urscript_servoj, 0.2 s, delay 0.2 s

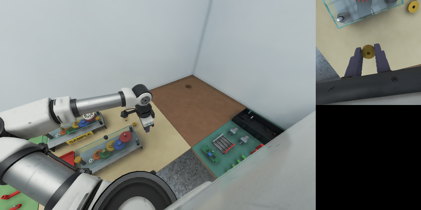R joints -50 108 85 137 75 80 4, 547 -114 116, 1 0 -100, 100 0 1, 24. Torso joints 558. Base. Camera 243 -35 592, 64 -31 -71, -43 -90 0
servoj([-0.8748, 1.8779, 1.4907, 2.3852, 1.3059, 1.4002, 0.0741])
rq_move(199)
set_torso([0.558])
set_base([0.000, 0.000, 0.0000])

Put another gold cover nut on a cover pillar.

servoj([-1.1297, 1.8562, 1.3542, 2.4977, 1.2248, 1.4710, 0.0581])
rq_move(254)
set_base([0.000, 0.000, 0.0001])
